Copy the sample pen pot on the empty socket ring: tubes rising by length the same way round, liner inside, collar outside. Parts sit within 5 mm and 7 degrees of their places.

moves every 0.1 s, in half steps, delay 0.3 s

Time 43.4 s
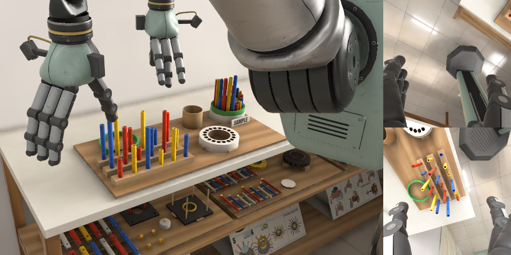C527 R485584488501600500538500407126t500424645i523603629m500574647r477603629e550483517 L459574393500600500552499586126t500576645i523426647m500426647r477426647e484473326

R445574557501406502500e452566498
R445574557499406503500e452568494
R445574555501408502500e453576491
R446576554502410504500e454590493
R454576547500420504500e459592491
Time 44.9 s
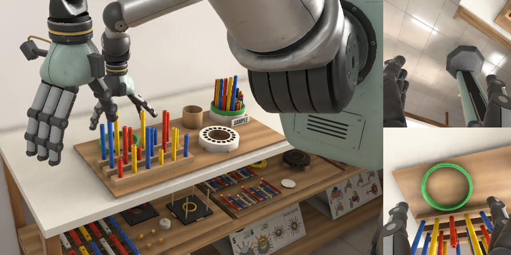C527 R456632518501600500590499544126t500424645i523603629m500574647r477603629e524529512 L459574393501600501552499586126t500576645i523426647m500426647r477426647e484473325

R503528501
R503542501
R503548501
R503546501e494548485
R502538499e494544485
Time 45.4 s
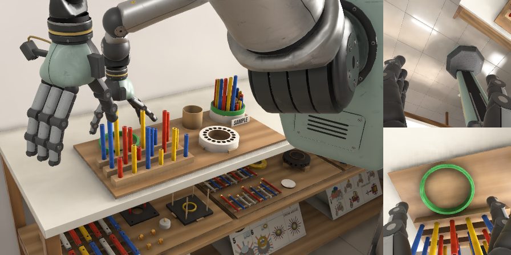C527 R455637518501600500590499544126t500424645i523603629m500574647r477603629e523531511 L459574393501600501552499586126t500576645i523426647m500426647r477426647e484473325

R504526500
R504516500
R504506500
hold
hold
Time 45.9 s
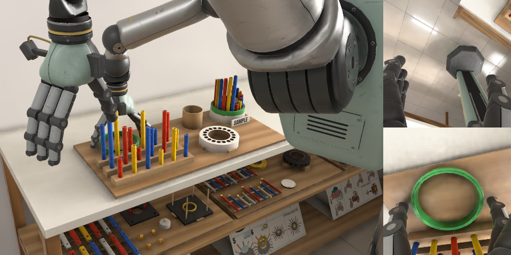C527 R455647518501600500590499545126t500424645i523603629m500574647r477603629e522541509 L459574393501600500552499586126t500576645i523426647m500426647r477426647e484473325

hold
hold
R504498500
R506496500
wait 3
Rt500503500m500497500
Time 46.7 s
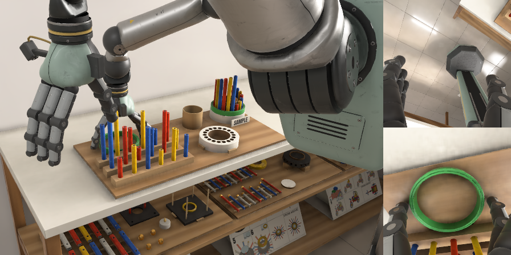C527 R456648518501600500590499545126t500424645i523603629m500574647r477603629e522541509 L459574393501600501552499586126t500576645i523426647m500426647r477426647e484473325

Rt500507500m500493500
Rt500510500m500490500
Rt500505501i500500501m500498501r500500501
Rt500504501i500499501m500493502r500499501
Rt500507502i500495504m500485503r500495504
Rt500510502i500494505m500481503r500494505
Rt500510502i500494505m500484502r500494505
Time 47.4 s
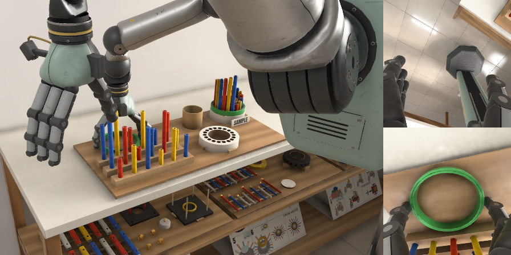C527 R456648518501600500590499545117t500432646i523603628m500567647r477603629e522541509 L459574393501600501552499586126t500576645i523426647m500426647r477426647e484473325

R503486503t500512502i500494505m500484502r500494505
R506462504i500494505r500494505
R513444510i500493505r500493505
R523436519i500493504m500483502r500493504
R536440531i500493504r500493504
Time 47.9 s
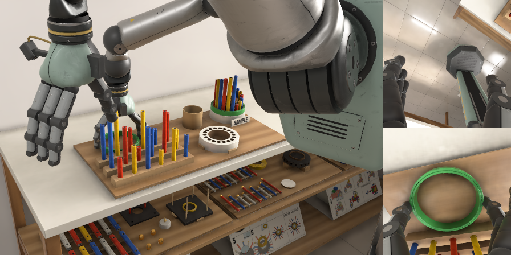C527 R456647518501600500590499545112t500434646i523596635m500563648r477596635e522540509 L459574393501600501552499586126t500576645i523426647m500426647r477426647e484473325

R550448544i500493504r500493504
R565464554i500493504r500493504
R579478556i500493504r500493504
R593488553
R598494544500500500500
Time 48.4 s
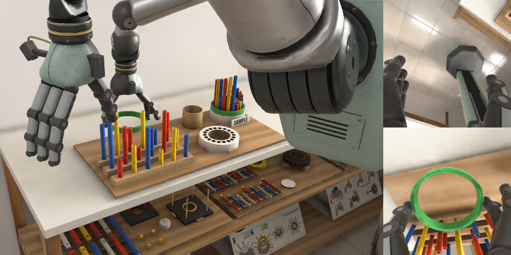C527 R463632525501600500590499544111t500434646i523586641m500564648r477586641e530528520 L459574393501600501552499586126t500576645i523426647m500426647r477426647e484473325

R602496534
R605496520
R608496506
R609498492
R604498479e581494525
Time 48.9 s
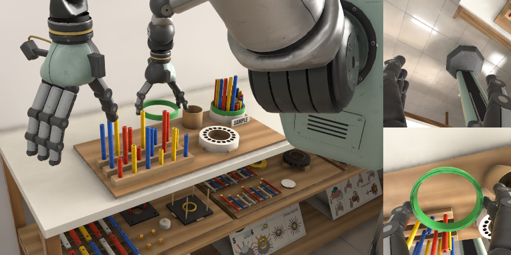C527 R487629537500600500590500544111t500434646i523579645m500563648r477579645e553523538 L459574393501600500552499586126t500576645i523426647m500426647r477426647e484473325

R599500468e577492519
R592506461e569512515
R579514459e559532513
R558522468
R540528477
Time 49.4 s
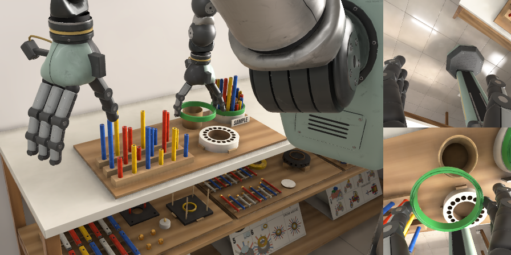C527 R516629534500600500590500544111t500434646i523579645m500563648r477579645e579520547 L459574393501600500552499586126t500576645i523426647m500426647r477426647e484473325

R524530484
R513530488
R506522493e496518502
Re498512501
hold
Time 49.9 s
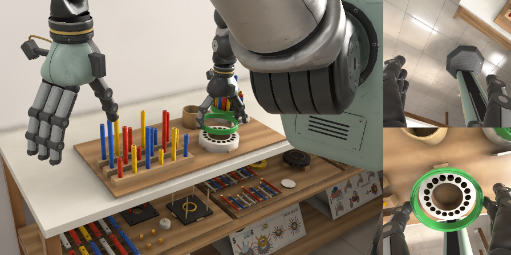C527 R530635526501600499590500544111t500434646i523579645m500563648r477579645e589527549 L459574393500600500552499586126t500576645i523426647m500426647r477426647e484474325

hold
hold
hold
hold
R499498498
hold
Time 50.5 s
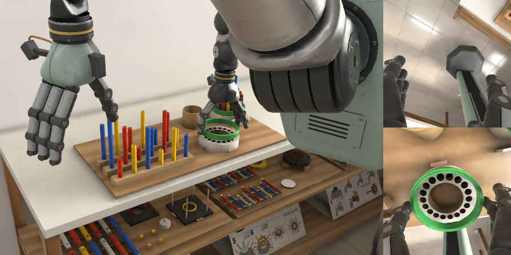C527 R531638525501600499590500545111t500434646i523579645m500563648r477579645e589529550 L459574393501600500552499586126t500576645i523426647m500426647r477426647e484473326

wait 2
R500506496
R501512493
R502510495502500499500
R503506497
hold
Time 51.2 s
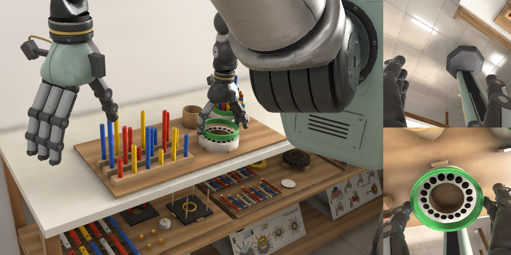C527 R531639525501600499590500544111t500434646i523579645m500563648r477579645e588530550 L459574393500600500552499586126t500576645i523426647m500426647r477426647e484473326

R502500499
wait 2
Rt500508502i500499500m500488502r500499500
Rt500503501m500496501r500499500
Rt500499500i500501500m500501500r500501500
Ri500501500r500501500
Rt500499500
Rm500500501
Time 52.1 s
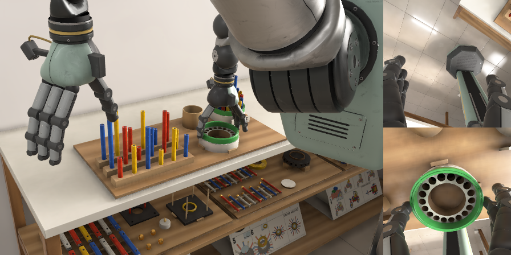C527 R531641524501600500590499545114t500433645i523579645m500565647r477579645e587530550 L459574393501600500552499586126t500576645i523426647m500426647r477426647e484473326

Rt500498501m500503501
Rt500494500i500507496m500507500r500507496
Rt500494500i500513493r500513493
Ri500514492m500504499r500514492
Ri500512492r500512492
R502488499
R502478499i500504496r500504496
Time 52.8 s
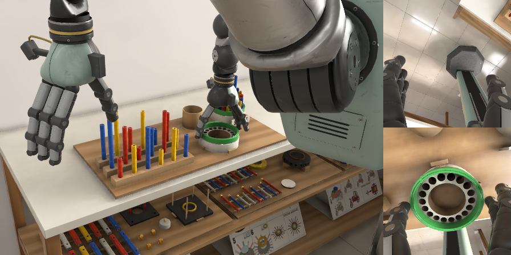C527 R531641524501600500590499545126t500426645i523585642m500572648r477585642e587530550 L459574393501600500552499586126t500576645i523426647m500426647r477426647e484473326

R501470497i500504497r500504497
R501466497i500504497r500504497
R502468499i500505496r500505496
R504476498
R502486499i500504496r500504496
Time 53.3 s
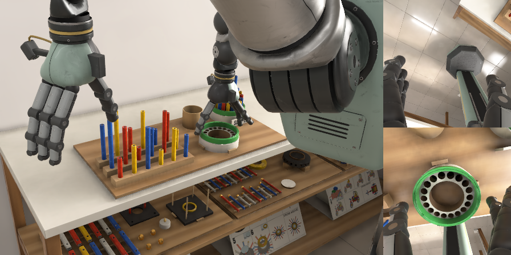C527 R531637524501600500590499545126t500425645i523595635m500573647r477595635e588529550 L459574393501600500552499586126t500576645i523426647m500426647r477426647e484473326

R500494500i500503497r500503497
hold
Ri500504496r500504496
R501494497t500501500i500503497m500499500r500503497
R498474496t500505500m500496500
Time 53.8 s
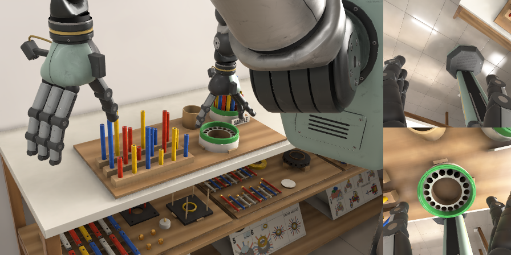C527 R531632524501600500590499544126t500425645i523600632m500573647r477600632e590527550 L459574393500600500552499586126t500576645i523426647m500426647r477426647e484473326

R491450495t500508500m500492500
R478436487500494500500t500510499m500490499
R460430482500488500500t500509499m500490499
R439436471501482497500t500508499m500490499e431454485
R420448463501478497500t500507500m500490500e404436470
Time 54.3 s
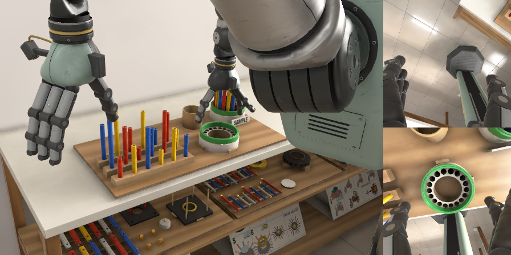C527 R529625524501600500589499545118t500431646i523599632m500567647r477599632e589523549 L459574393500600500552499586126t500576645i523426647m500426647r477426647e484473326

R410460459501474497500t500507500m500489500e394446461
R404468459501472497500t500507499m500489500e395466459
R405474457501472497500t500507499m500488500
R407476458502474499500t500507499m500488500
R407476458502474499500t500508500m500488500
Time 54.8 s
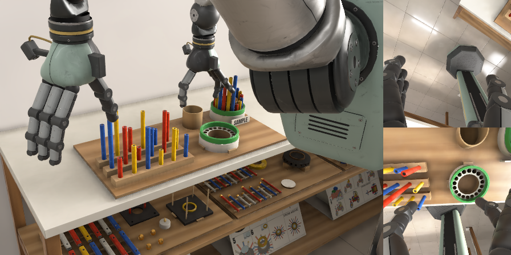C527 R511611517502600501580497560093t500441645i523599632m500553646r477599632e572512544 L459574393500600500552499586126t500576645i523426647m500426647r477426647e484473326

R405476459502472499500t500509500m500488500e411474430
R405476459502472499500t500509500m500488500e415466418
R406478460503474501500t500509500m500488500e420478416
R416488463503476501500t500509500m500488500
R429500468502478499500t500510500m500494500
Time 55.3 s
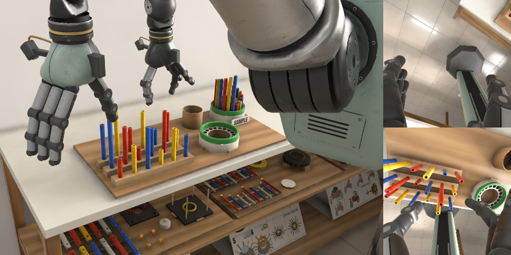C527 R482604505504600504560494580063t500453645i523599632m500534647r477599632e541504524 L459574393500600500552499586126t500576645i523426647m500426647r477426647e484473326

R445514477502484499500t500511500m500495500
R461524483501488502500t500512500m500496500
R475534491501492502500t500512500m500497500
R484542493501496502500t500512500e477540486
R491538495t500502500i500503497m500495499r500503497
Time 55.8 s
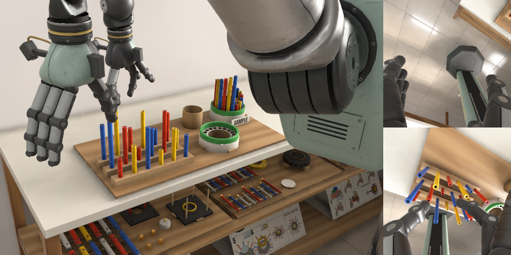C527 R462603497505600506544492590040t500464645i523599632m500522647r477599632e527505508 L459574393500600500552499586126t500576645i523426647m500426647r477426647e484473325

R497530499t500504498i500501499m500490497r500501499
R503516501t500502500i500504497m500501500r500504497
Rt500502500m500501500
Rt500504499i500503497m500498499r500503497
Rt500501500i500502498m500503501r500502498
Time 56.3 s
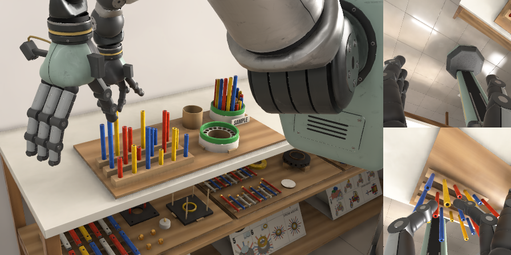C527 R457614495504600507540492591020t500476644i523598633m500514645r477598633e522513505 L459574393501600500552499586126t500576645i523426647m500426647r477426647e484473325

Rm500501500
Rt500503500i500499501m500497500r500499501
Rt500501501i500501499m500503501r500501499
Rt500501500i500499500m500498500r500499500
Rt500500501i500501499m500504501r500501499
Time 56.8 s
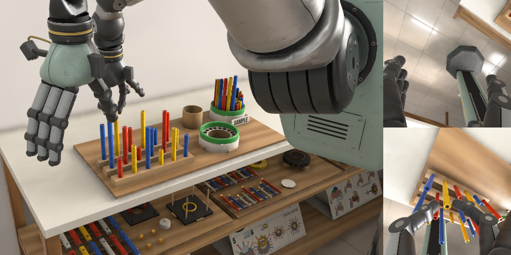C527 R457614495504600507540492591020t500478644i523602630m500517646r477602630e522513505 L459574393501600501552499586126t500576645i523426647m500426647r477426647e484473325

hold
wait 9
R504500500
hold
hold
hold
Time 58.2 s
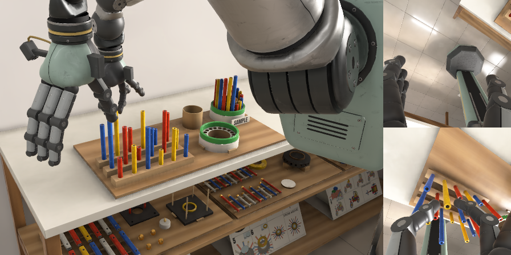C527 R457614495504600507540492591021t500479645i523603629m500519646r477603629e522513505 L459574393501600501552499586126t500576645i523426647m500426647r477426647e484473325

Rt500504500m500497500
R503498503t500506500m500495500
hold
Rt500506500m500495500
Rt500502499m500499499
Rt500505498i500498502m500494498r500498502
Rt500508496i500494505m500488495r500494505
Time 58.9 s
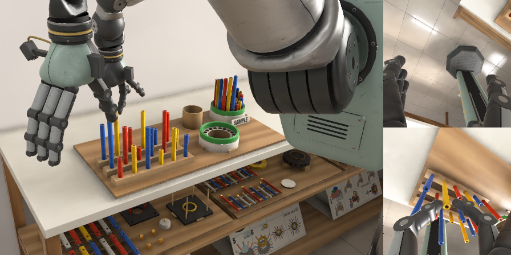C527 R457614495504600507540492591013t500483645i523603629m500515647r477603629e522513505 L459574393501600501552499586126t500576645i523426647m500426647r477426647e484473325

Rt500511496m500484494
R502484499t500510496i500494505r500494505
R504460498i500494505r500494505
R504434500i500493505r500493505
R504412500i500493505r500493505
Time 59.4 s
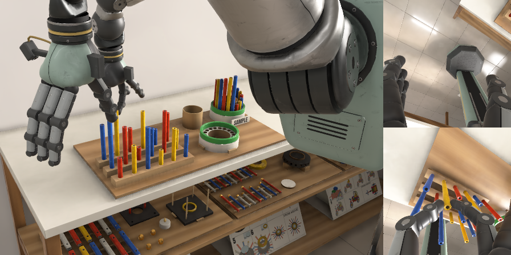C527 R457614495504600507540492591006t500487644i523598633m500511646r477598633e522513505 L459574393501600501552499586126t500576645i523426647m500426647r477426647e484473325

R505396502i500493504r500493504
R507392501i500493504r500493504e517432474
R516400502i500494504r500494504e521434476
R528416506499498498500i500493503r500493503e529444491
R541434511e538446502
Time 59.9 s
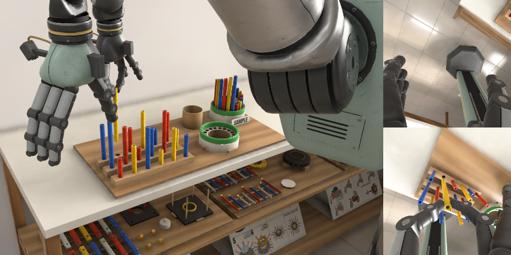C527 R457595495503600507540492591006t500487644i523589639m500511646r477589639e526502504 L459574393501600500552499586126t500576645i523426647m500426647r477426647e484473325

R554452515500498500500i500498501r500498501e543454515
R569468522500498500500i500497501r500497501e556464536
R590484524500496500500e568474555
R602494528500496500500
R605502529500496500500
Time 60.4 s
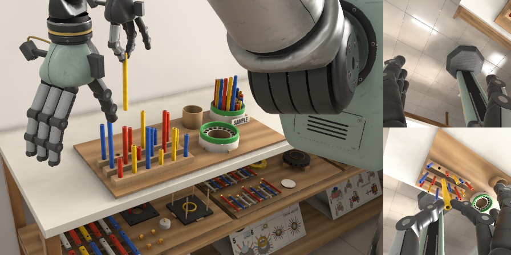C527 R465574497503600507539492592006t500487644i523580644m500511646r477580644e536485504 L459574393501600501552499586126t500576645i523426647m500426647r477426647e484473325

R606508528
R608510527501496497500
R606510526501496497500
R606510528499496498500
R602518528
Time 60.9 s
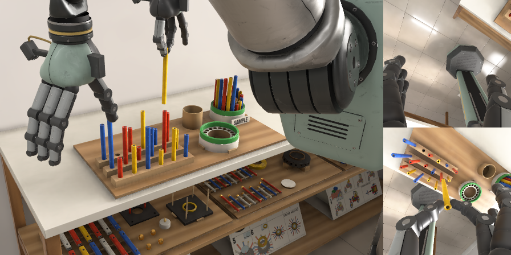C527 R492573504502600507536493593006t500487644i523578645m500511646r477578645e559481521 L459574393501600501552499586126t500576645i523426647m500426647r477426647e484473325

R594532524500498500500e575522536
R577548520502496499500
R560564515
R541572509
R522574506
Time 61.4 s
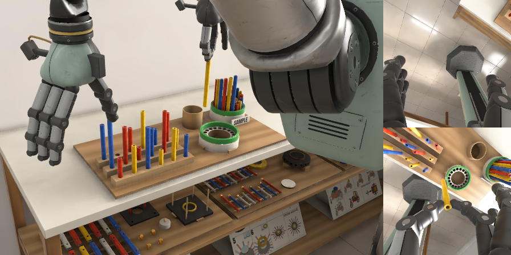C527 R520579511503600507533493594006t500487644i523578645m500511646r477578645e583485534 L459574393501600501552499586126t500576645i523426647m500426647r477426647e484473325

R510562503500500500500
R506546498
R504526498
hold
R502500499
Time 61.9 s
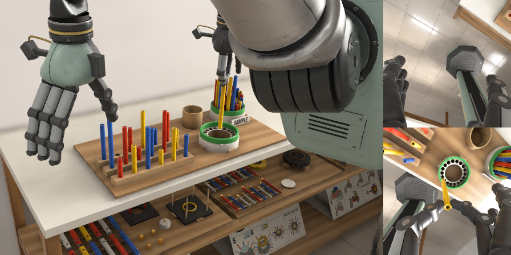C527 R529597514503600507532492594006t500487644i523578645m500511646r477578645e585495540 L459574393501600500551499586126t500576645i523426647m500426647r477426647e483473326

hold
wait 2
R501498497
hold
R499498498
hold
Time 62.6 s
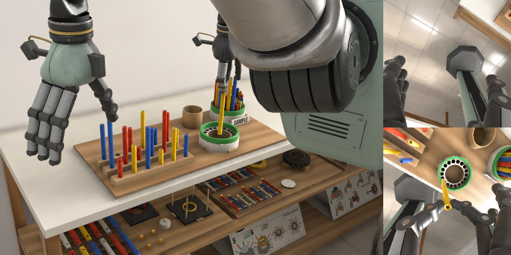C527 R529601514503600507532492594006t500487644i523578645m500511646r477578645e584497541 L459574393501600500552499586126t500576645i523426647m500426647r477426647e483473326

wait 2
R504504498
R504510498
R504518498
R502524499
R502524499
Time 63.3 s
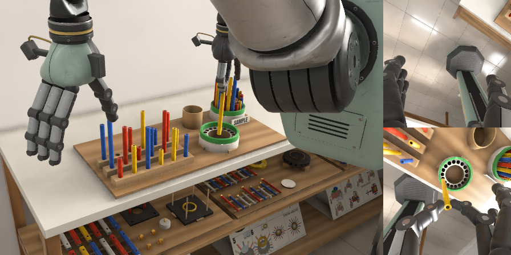C527 R529601514503600507532492594006t500487644i523578645m500511646r477578645e584497541 L459574393501600500552499586126t500576645i523426647m500426647r477426647e483473326

R502518499
R502518499
R502518499
R502522499e493526509
R502524499e494538513
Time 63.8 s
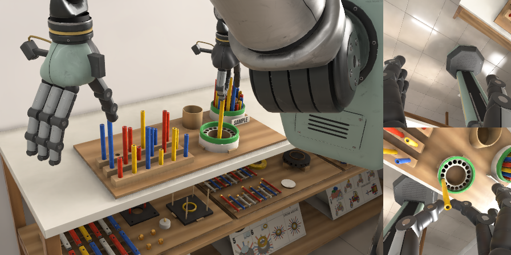C527 R529607514504600507532492594006t500487644i523578645m500511646r477578645e582500542 L459574393501600500552499586126t500576645i523426647m500426647r477426647e483473326

R502516499
R502504499
hold
hold
hold
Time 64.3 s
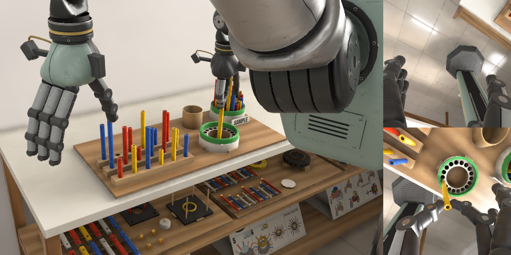C527 R529613514503600507532492594006t500487644i523578645m500511646r477578645e580506544 L459574393501600500552499586126t500576645i523426647m500426647r477426647e483473326

hold
Rt500504498m500492497
Rt500499500m500499500
Rm500501500
hold
Rt500499500m500501500
Ri500502499m500501500r500502499
Rt500495500i500503499m500505500r500503499
Rt500495500i500514493r500514493
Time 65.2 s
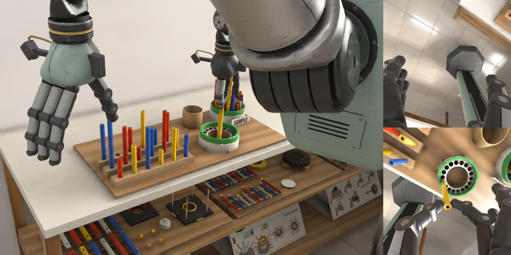C527 R529613514503600507532492594010t500485644i523578645m500514646r477578645e580506544 L459574393501600500552499586126t500576645i523426647m500426647r477426647e484473326

Ri500517491r500517491
Rt500497500i500516490r500516490
R501490497i500511492m500501500r500511492
R499472498i500507494r500507494
R492462497i500505495r500505495
R482466492
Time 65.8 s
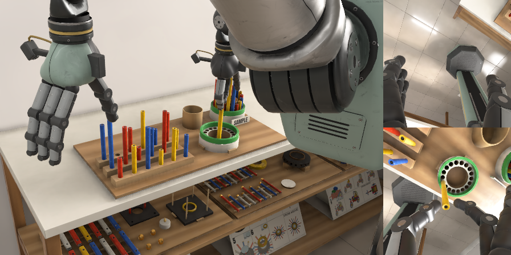C527 R529613514503600507532492594020t500480645i523595635m500518646r477595635e580506544 L459574393501600500552499586126t500576645i523426647m500426647r477426647e484473326

R471478488500502500500i500503498r500503498
R456486483500504500500
R440494479500504500500
R424500473498504501500
R414500468498506501500
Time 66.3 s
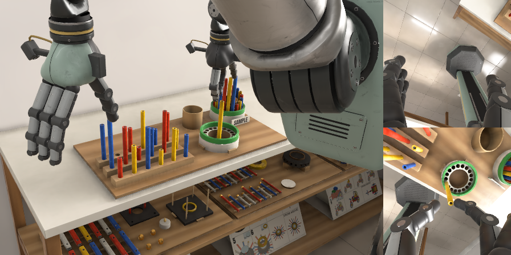C527 R524605512503600507533492594021t500480645i523602629m500519646r477602629e578502542 L459574393500600500552499586126t500576645i523426647m500426647r477426647e484473326

R414500468500506500500
R421500471500506500500e425498459
R434500475
R448504482501504502500
R462512487
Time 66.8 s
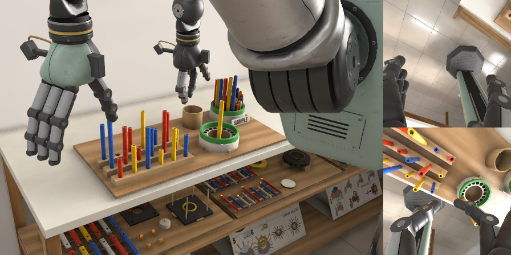C527 R502605505504600507537492592021t500480645i523603629m500519646r477603629e558501534 L459574393500600500552499586126t500576645i523426647m500426647r477426647e484473326

R475522491
R485534495
R495538498
R500532500
R503520501
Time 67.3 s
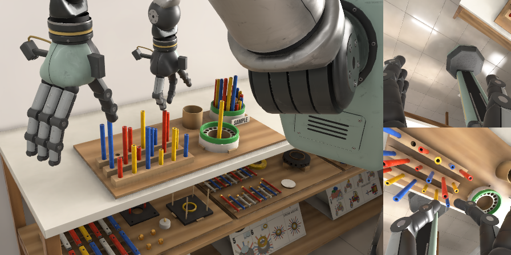C527 R490609501504600507540492591021t500480645i523603629m500519646r477603629e545503527 L459574393500600500552499586126t500576645i523426647m500426647r477426647e484473325

hold
R504500498
hold
hold
Rt500503500m500497500
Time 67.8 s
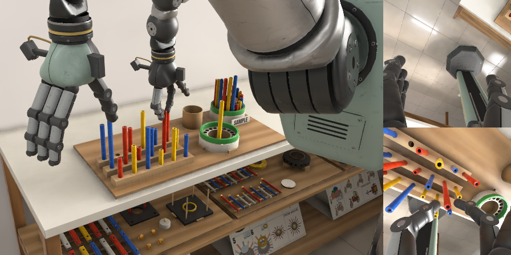C527 R489615501504600507539492592021t500480645i523603629m500519646r477603629e543508527 L459574393501600500552499586126t500576645i523426647m500426647r477426647e484473325

Rt500504500m500496500
Rm500496500
Rt500504500m500495500
R503498501t500504500m500495500
Rt500504500
Rt500501500m500497499
Rt500504498i500497502m500492496r500497502
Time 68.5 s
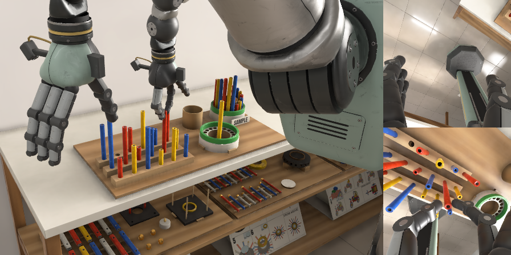C527 R489615501504600507540492591013t500483645i523603629m500514646r477603629e543508527 L459574393501600500552499586126t500576645i523426647m500426647r477426647e484473325

Rt500508496i500494505m500486493r500494505
Rt500510496i500494505m500485493r500494505
R504488500i500494505m500486494r500494505
R504466500i500494505r500494505
R504442500i500493505r500493505
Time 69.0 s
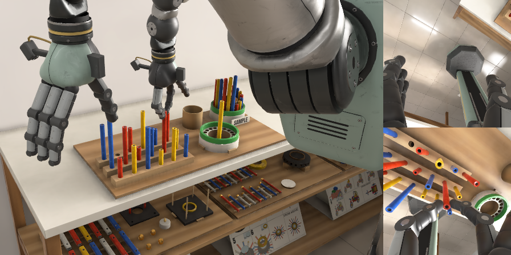C527 R489615501504600507540492591007t500486644i523600631m500511646r477600631e543508527 L459574393501600500552499586126t500576645i523426647m500426647r477426647e484473325

R504424500i500493504r500493504
R512422502i500494504r500494504
R519432505i500493504r500493504e528460499
R526448511500502500500i500493504r500493504e529468503
R529462514
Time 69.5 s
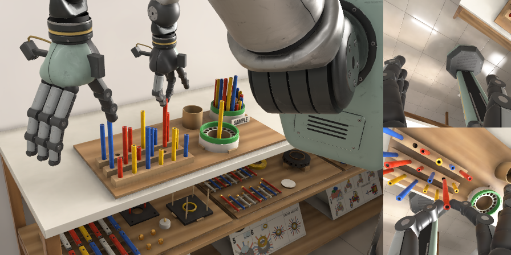C527 R489604501503600507540492591006t500486644i523590639m500511645r477590639e546501527 L459574393501600500552499586126t500576645i523426647m500426647r477426647e484473325

R536476515499502498500
R544486517i500497501r500497501
R557498522500502500500
R573512531500504500500i500497501r500497501
R581524534500504500500
